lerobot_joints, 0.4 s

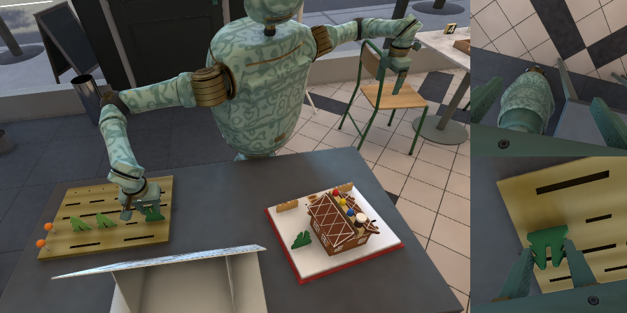R joints 109 133 -110 120 116 -111 56, 134 -553 64, -14 8 -99, -51 -86 0, 39. L joints 137 103 -112 132 146 -136 144, 298 433 200, 0 0 -100, 88 -48 0, 110. Torso joints 298. Base. Camera 736 -600 763, -61 40 -69, 60 80 -7
{"right_j1.pos": 109.2, "right_j2.pos": 133.1, "right_j3.pos": -110.4, "right_j4.pos": 120.4, "right_j5.pos": 116.4, "right_j6.pos": -111.1, "right_j7.pos": 55.8, "right_grip.pos": 35, "left_j1.pos": 137.3, "left_j2.pos": 102.8, "left_j3.pos": -112.1, "left_j4.pos": 132.0, "left_j5.pos": 146.2, "left_j6.pos": -136.5, "left_j7.pos": 144.2, "left_grip.pos": 100, "t1.pos": 297.5, "forward.pos": 0.0, "left.pos": 0.0, "turn_left.pos": 0.0}

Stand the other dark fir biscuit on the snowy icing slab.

{"right_j1.pos": 106.3, "right_j2.pos": 132.9, "right_j3.pos": -106.3, "right_j4.pos": 121.3, "right_j5.pos": 119.6, "right_j6.pos": -112.2, "right_j7.pos": 56.7, "right_grip.pos": 33, "left_j1.pos": 137.3, "left_j2.pos": 102.8, "left_j3.pos": -112.1, "left_j4.pos": 132.0, "left_j5.pos": 146.2, "left_j6.pos": -136.5, "left_j7.pos": 144.2, "left_grip.pos": 100, "t1.pos": 297.5, "forward.pos": 0.1, "left.pos": -0.1, "turn_left.pos": 0.0}
